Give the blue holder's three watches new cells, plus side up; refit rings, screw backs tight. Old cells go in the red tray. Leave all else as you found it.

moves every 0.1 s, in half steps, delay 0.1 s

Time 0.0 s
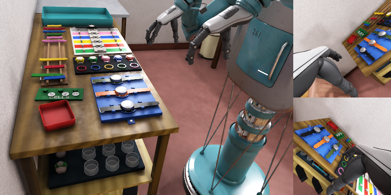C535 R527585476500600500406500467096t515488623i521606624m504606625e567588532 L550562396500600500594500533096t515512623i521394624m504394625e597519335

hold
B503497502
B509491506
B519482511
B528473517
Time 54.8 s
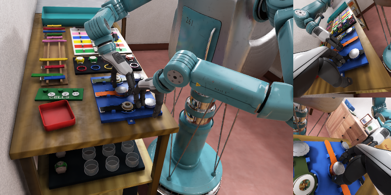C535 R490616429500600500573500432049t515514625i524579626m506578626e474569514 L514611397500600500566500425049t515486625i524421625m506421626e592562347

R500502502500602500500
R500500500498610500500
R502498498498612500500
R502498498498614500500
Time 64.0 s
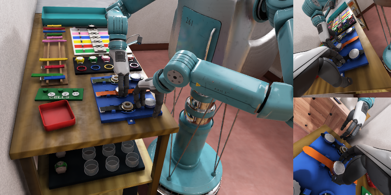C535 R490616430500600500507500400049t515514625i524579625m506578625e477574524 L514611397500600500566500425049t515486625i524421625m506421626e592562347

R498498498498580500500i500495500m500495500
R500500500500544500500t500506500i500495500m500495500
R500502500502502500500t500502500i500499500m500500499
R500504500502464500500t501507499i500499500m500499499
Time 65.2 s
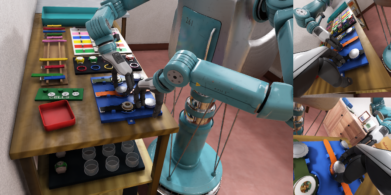C535 R490616430500600499583500445038t516520624i524574625m506573625e473567511 L514611397500600500566500425049t515486625i524421625m506421626e592562347

R502498500502494500500t500499500i500502500m500502500
R500498500502528500500t500499500i500503500m500503500
R500500500500570500500t500499500i500503500m500503500
R500502500500600500500t500498500
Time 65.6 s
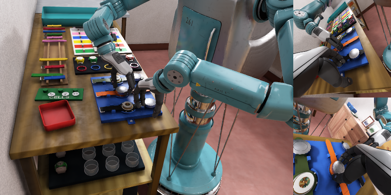C535 R490616429499600500572501431043t516518625i524577625m506576625e473567515 L514611397500600500566500425049t515486625i524421625m506421626e592562347

R502500500500610500500t500497500e524538566
R502498500498610498500t499497500m500501500e540556546
R500500500498612500500i500501500
R498500500500610500500t499504500i500498501m500498501
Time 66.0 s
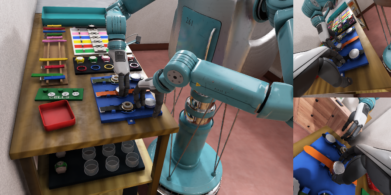C535 R490616430500600500512500401047t516516625i524578625m506578625e477574524 L514611397500600500566500425049t515486625i524421625m506421626e592562347

R498498498498586500500t500506500i500495501m500496501
R498500500500554500500i500495500m500496500
R500502500502510500500t500502500i500499500m500499500
R500502498502472500500t501507499i499498499m500498499
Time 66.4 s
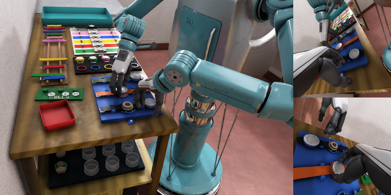C535 R490616430500600500460500408040t515519625i524574626m506574625e485583523 L514611397500600500566500425049t515486625i524421625m506421626e592562347

R500504500500432502500t501514497i499495499m500495498
R500504500500402500500t502519496i499492499m500493498
R500502500500390500500t501517496i500493499
R498500500500388500500t501518496i500491498m500491498
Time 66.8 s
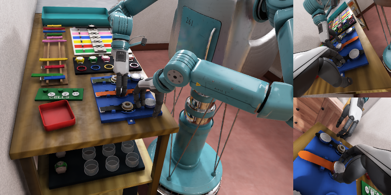C535 R490616430499600500522500402037t516521624i524573625m506574625e477574524 L514611397500600500566500425049t515486625i524421625m506421626e592562347

R498500500500386498500t500517496
R500500498500388498500t500513498i499493499m500493499
R502500498500414498500t500505499i499498500m500498499
R502500500500446500500t500500499i500501500m500501500
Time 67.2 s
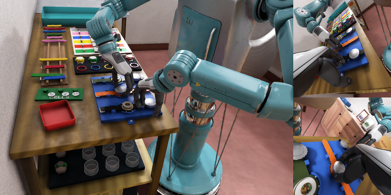C535 R490616430500600500579500438038t516520624i524573625m506573625e473568515 L514611397500600500566500425049t515486625i524421625m506421626e592562347

R502500500500486500500t500499500i500502500m500502500
R502498500502520500500t500499500i500502500m500502500
R500500500502562500500t500499500i500503500m500503500
R500500500500594500500t500498500i500504500m500504500
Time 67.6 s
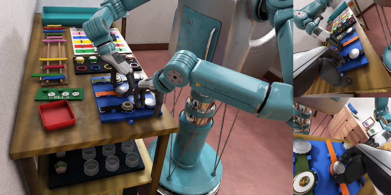C535 R490616429499600500580500440042t516518624i524575625m506575625e473567511 L514611397500600500566500425049t515486625i524421625m506421626e592562347

R500500502500610500500m500502500
R502500500498612500500t500498500m500501500e524534551
R502500498498612500500
R500500500498612500500t499502500i500498500m500499500
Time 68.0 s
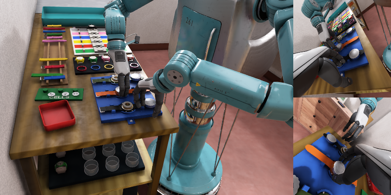C535 R491616430499600500515501401047t516516624i524578625m506578625e476572523 L514611397500600500566500425049t515486625i524421625m506421626e592562347

R498498500498592500500t499505500i500495500m500496500
R498498500498560500500
R498500500500518500500t500504500i500495500m500496500
R500504500502480500500i500499500m501500500
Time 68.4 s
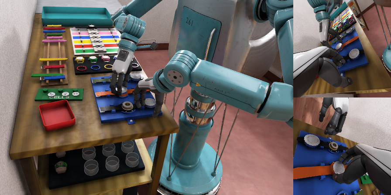C535 R490615430500600499461499408040t514519624i524574625m506574625e483582523 L514611397500600500566500425049t515486625i524421625m506421626e592562347

R500504500502440500500t501509498i499496499m500497499
R500504500502406500500t501516497i499493499m500494499
R498500500500390500500t501517496m500492498
R498500500500388498500t501518497i499491499m500491498
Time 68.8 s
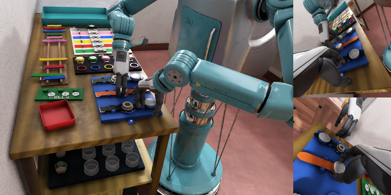C535 R491616430499600501509501400037t515521624i524573625m506574625e478575524 L514611397500600500566500425049t515486625i524421625m506421626e592562347

R498500500500388498500t501518496i499491498
R500500498500386498500t500515497i499492498m500492498
R500500498498406498500t500507498i500497499m500497499
R502500498498438498500t500501500i500500501m500500501
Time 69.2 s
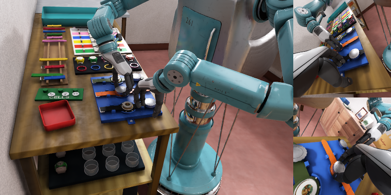C535 R490616430500600500577500436037t516521624i524573625m506573625e472567515 L514611397500600500566500425049t515486625i524421625m506421626e592562347

R502500498500468500500t500500499i500501500m500501500
Rt500499500i500502500m500502500
R500500500t499499500i500503500m500503500
Rt499498500i500504500m500504500
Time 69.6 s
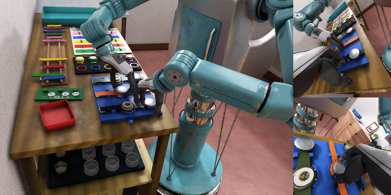C535 R490616430500600500588500453042t516518624i524575625m506576625e472566508 L514611397500600500566500425049t515486625i524421625m506421626e592562347

Rt499495500i500506500m500505500
Ri500504500
hold
hold
R500500500500510500500
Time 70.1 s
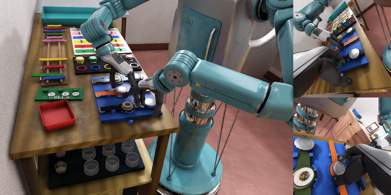C535 R490616430500600500588500453052t515513624i524580626m506580625e472566508 L514611397500600500566500425049t515486625i524421625m506421626e592562347

R500498500500524500500
R500498500500554500500
R500500500500588500500
R502500502500608500500e517530571
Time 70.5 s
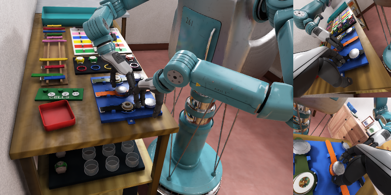C535 R490616429500600500572501430052t515513624i524580626m506581625e472567517 L514611397500600500566500425049t515486625i524421625m506421626e592562347

R502500500498610500500e531546556
R500500500498612500500
R500500500500614500500t500502500i500499500
R498498498498596500500t500506500i500495500m500495500
